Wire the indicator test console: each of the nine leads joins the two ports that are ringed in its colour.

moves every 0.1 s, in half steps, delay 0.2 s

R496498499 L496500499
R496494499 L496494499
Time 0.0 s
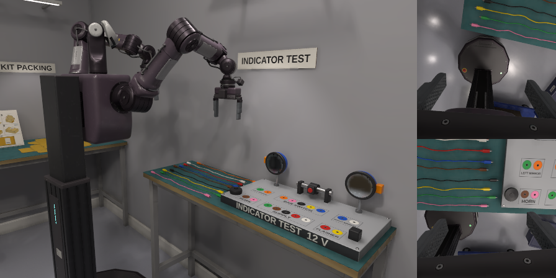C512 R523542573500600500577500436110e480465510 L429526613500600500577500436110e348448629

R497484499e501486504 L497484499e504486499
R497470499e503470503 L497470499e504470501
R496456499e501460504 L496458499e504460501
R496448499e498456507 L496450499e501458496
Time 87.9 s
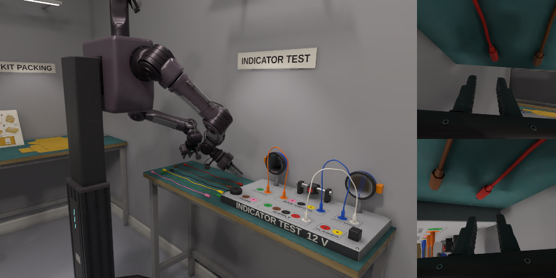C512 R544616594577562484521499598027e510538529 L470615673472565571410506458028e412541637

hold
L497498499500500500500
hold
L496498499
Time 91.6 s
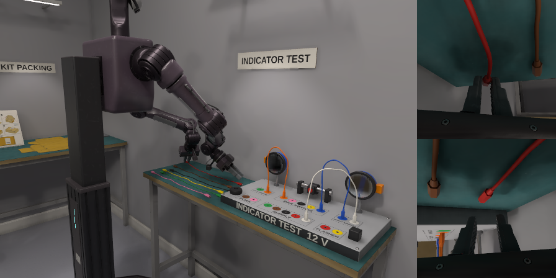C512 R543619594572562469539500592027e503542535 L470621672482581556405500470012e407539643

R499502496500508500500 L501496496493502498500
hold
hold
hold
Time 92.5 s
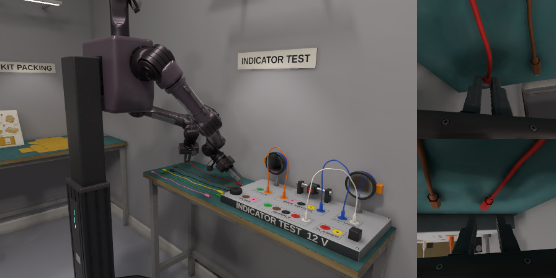C512 R543622594570562464545500589027e500542540 L471620671485585551404500472012e406538644

R497512499
R499504498
R499504498502500499473
hold
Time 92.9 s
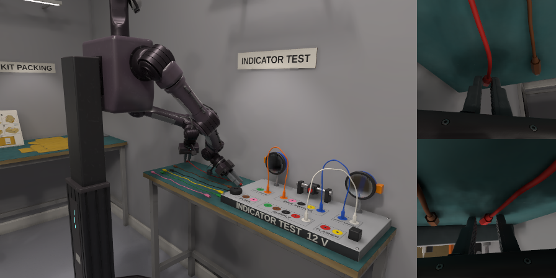C512 R543626594570561464545500589027e499542542 L471620671485585551404500472012e406538644

hold
hold
hold
hold
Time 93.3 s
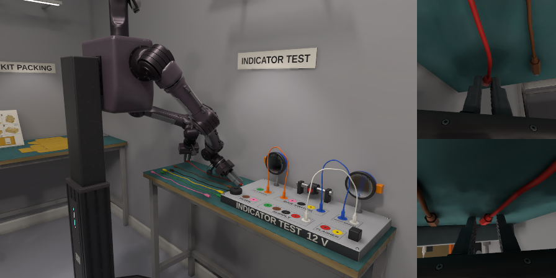C512 R543626594571561464545500589026e499542543 L471620671485585551404500472012e406538644

hold
hold
hold
hold
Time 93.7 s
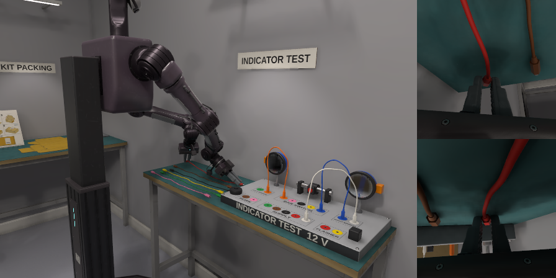C512 R542626594571561464546500589012e499542543 L471620671485585551404500472012e406538644

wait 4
R501502497506500500500 L503496495499498496500
R501498496513500500500 L504492492497494490500
R498492492523500501500 L506488487494490483500
R496484489532500500500 L510482480494486475500
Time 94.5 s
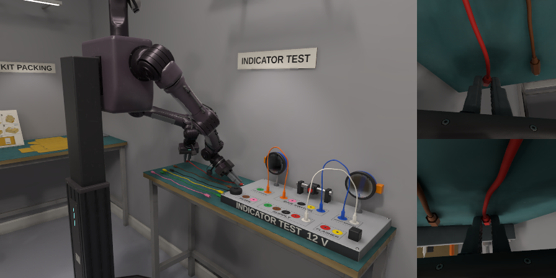C512 R542626594571562465546498589012e500542540 L471620671487586550404502471012e405539644

R495474485540500500500 L514474472491482467500
R494468483547502502500 L517468467488478462500
R494464483554502504500 L523464465484474457500
R495460485559504506500 L528460462481472454500
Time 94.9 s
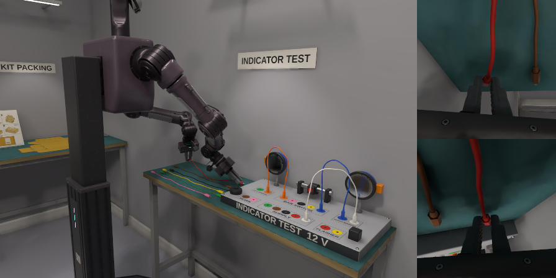C512 R542622592570569483546475585012e509540522 L474616667499590544411519459012e396541646

R494456483559504513500 L531456459478470452500
R494450481556504518500e536434409 L532454456476468453500
R493446479554508523500e521440409 L535450451475468455500
R494442481551510528500e507448410 L537444446474468460500
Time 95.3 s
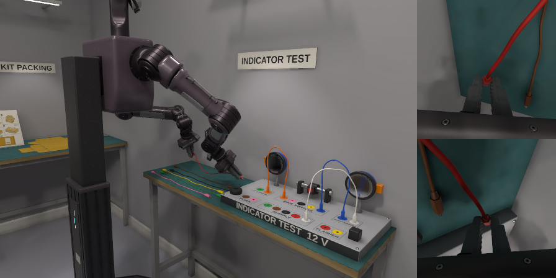C512 R541613589565575512552445566012e519528501 L481607658523592533433539437012e385543645

R496440480546514533500e496452417 L536442442471466463500
R499434484542516539500e494450430 L539438437470464466500
R498432486537518543500e495450445 L539434433469464470500
R497428490532520547500e497450459 L536432430469464474500
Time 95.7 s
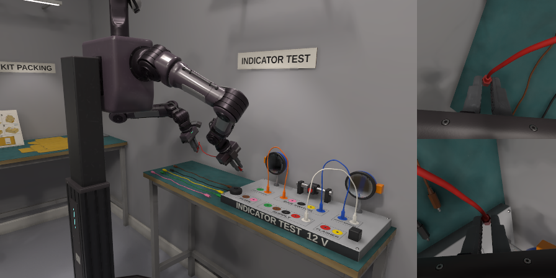C512 R540600584549579536570439538012e519516482 L489595646543587523465539415012e381548639

R499422496528524548500 L536430428470464478500
R498416501524524549500 L533428426470464480500
R497418505522522548500 L528432430474468483500
R496422508520522544500 L523438436477472486500
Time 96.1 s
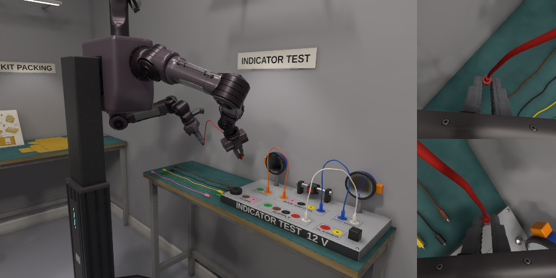C512 R540584583528583549592462512012e518505474 L498580630554583517497522402012e388556624

R495432510518518536500 L516450446482478489500
R495442512515514527500 L512458458487482492500
R497458509510510518500 L505470471490488495500
R496472508506506513500 L502480480492492496500
